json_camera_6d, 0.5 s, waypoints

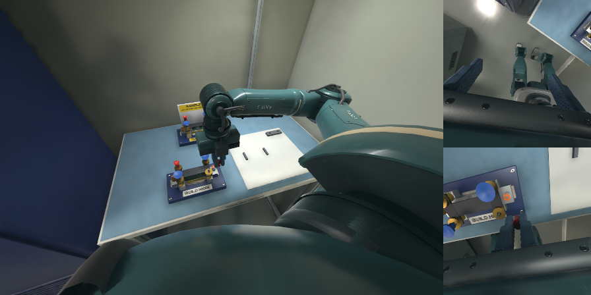R -9 46 467, 2 70 72, 95 -23 19, 11. L -332 84 115, 0 70 71, 82 -40 40, 110. Base. Head -34 46. Camera 478, 0 -70 -71
{"right": {"position": [-0.009, 0.046, 0.467], "rotation": [-0.297, -0.681, 0.669, 0.955, -0.226, 0.193], "gripper": 0.011}, "left": {"position": [-0.332, 0.084, 0.115], "rotation": [-0.567, -0.589, 0.577, 0.824, -0.404, 0.397], "gripper": 0.110}, "base": [0.000, 0.000, 0.000], "head": [-0.601, 0.795]}

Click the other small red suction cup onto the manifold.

{"right": {"position": [-0.043, 0.054, 0.464], "rotation": [-0.305, -0.679, 0.667, 0.952, -0.232, 0.199], "gripper": 0.000}, "left": {"position": [-0.332, 0.084, 0.115], "rotation": [-0.566, -0.589, 0.576, 0.824, -0.405, 0.396], "gripper": 0.110}, "base": [0.000, 0.000, 0.000], "head": [-0.599, 0.794]}
